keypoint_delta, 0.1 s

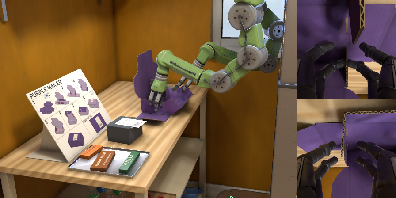R 163 571 1958, -53 82 21, -36 1 -93, 40, tips 18 -28 147, 18 28 147, -18 28 146, -18 -28 146. L 13 612 1773, -22 97 10, -38 1 -92, 49, tips 18 33 147, 18 -32 146, -18 -6 139, -18 7 139. Base. Camera 656, -1 31 95, 100 4 0

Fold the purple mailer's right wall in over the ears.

R500500500494501486505501514t500511500i500491499m500500500r500500500 L499504500501500495505500504t500500500i500500500m500511494r500489495 B500500500
